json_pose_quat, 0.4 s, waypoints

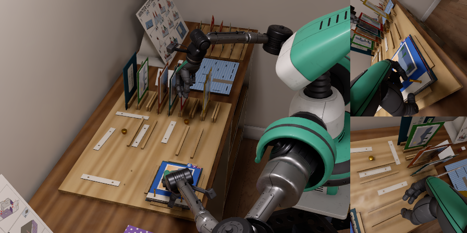R 518 -135 1001, -23 40 -89, 72 -55 -43, 15, tips 15 32 125, 24 62 126, 6 62 125, -10 40 66, -21 39 60. L 395 210 842, 29 8 -95, -24 97 1, 18, tips 17 -24 107, 17 -70 108, 7 -43 74, -10 -42 64, -22 -39 59. Base. Camera -58 1115 1923, 35 -72 -60, -90 -44 0
{"right": {"position": [0.518, -0.135, 1.001], "rotation": [0.239, -0.879, -0.413, 0.018], "gripper": 0.015, "thumb": [0.015, 0.032, 0.125], "index": [0.024, 0.062, 0.126], "middle": [0.006, 0.062, 0.125], "ring": [-0.010, 0.040, 0.066], "little": [-0.021, 0.039, 0.060]}, "left": {"position": [0.395, 0.210, 0.842], "rotation": [0.149, -0.117, 0.982, 0.021], "gripper": 0.018, "thumb": [0.017, -0.024, 0.107], "index": [0.017, -0.070, 0.108], "middle": [0.007, -0.043, 0.074], "ring": [-0.010, -0.042, 0.064], "little": [-0.022, -0.039, 0.059]}, "base": [0.000, 0.000, 0.000]}

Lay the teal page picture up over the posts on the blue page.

{"right": {"position": [0.554, -0.179, 1.031], "rotation": [0.165, -0.827, -0.538, 0.010], "thumb": [0.015, 0.031, 0.125]}, "left": {"position": [0.424, 0.208, 0.878], "rotation": [0.136, -0.111, 0.984, 0.017], "thumb": [0.017, -0.023, 0.107], "ring": [-0.010, -0.041, 0.065], "little": [-0.021, -0.040, 0.058]}}
